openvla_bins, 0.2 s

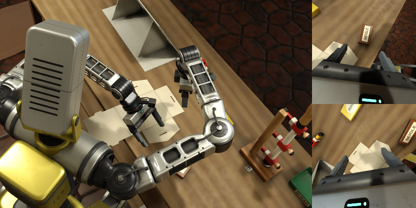R 113 -43 1365, 3 54 84, -15 84 -53, 98. L -12 107 1326, 49 75 44, -57 66 -49, 94. Base. Camera 1284, 10 -53 -84

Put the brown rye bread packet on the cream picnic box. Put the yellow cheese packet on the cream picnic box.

147 135 139 126 147 152 220 151 153 132 127 131 130 209 128 128 128
